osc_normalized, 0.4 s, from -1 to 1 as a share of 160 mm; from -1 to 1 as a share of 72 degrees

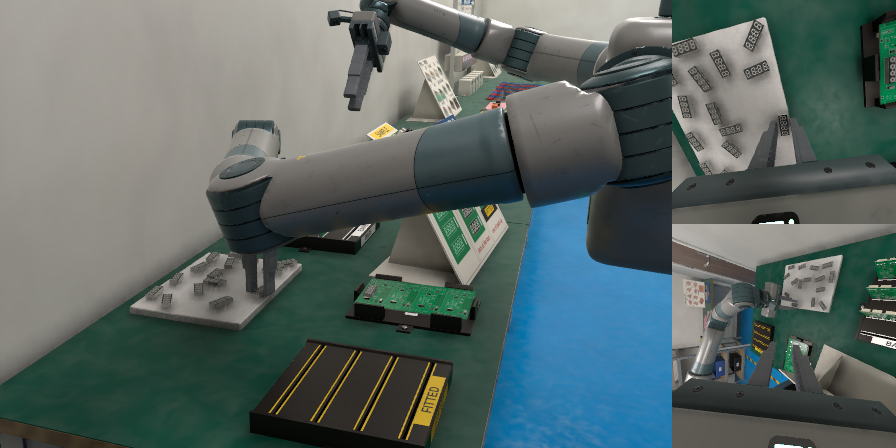R 622 -244 338, -11 70 -71, 11 -70 -71, 30. L 669 24 35, 0 0 -100, -100 -8 0, 24. Base. Camera 27 980 516, 44 -85 -30, -89 -46 1

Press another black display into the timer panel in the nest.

[0.000, 0.000, 0.000, 0.000, 0.000, 0.000, 0.53, 0.000, 0.000, 0.000, 0.001, 0.002, 0.001, 1.00, 0.000, 0.000, 0.000]
